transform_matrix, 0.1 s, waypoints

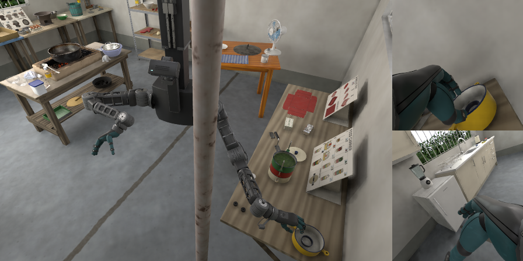R 504 -286 298, 81 17 -55, 13 -98 -12, 96, tips 15 -12 123, 21 106 124, 4 106 125, -13 107 122. L 584 770 92, 2 57 -82, -2 -82 -57, 34, tips 15 -23 124, 21 -71 125, 4 -71 125, -12 -72 122. Base. Camera 1209 429 1219, -72 -19 -66, -25 97 -1
right matrix: 0.567 0.127 0.814 0.504 -0.030 -0.984 0.174 -0.286 0.823 -0.123 -0.554 0.298; gripper: 0.096; thumb: 0.015 -0.012 0.123; index: 0.021 0.106 0.124; middle: 0.004 0.106 0.125; ring: -0.013 0.107 0.122
left matrix: 1.000 -0.023 0.019 0.584 -0.030 -0.823 0.567 0.770 0.003 -0.568 -0.823 0.092; gripper: 0.034; thumb: 0.015 -0.023 0.124; index: 0.021 -0.071 0.125; middle: 0.004 -0.071 0.125; ring: -0.012 -0.072 0.122
base: 0.000 0.000 0.000

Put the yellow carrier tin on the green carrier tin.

right matrix: 0.567 0.126 0.814 0.504 -0.030 -0.984 0.174 -0.286 0.823 -0.123 -0.555 0.298
left matrix: 0.999 -0.030 0.031 0.587 -0.042 -0.820 0.571 0.771 0.008 -0.572 -0.820 0.064
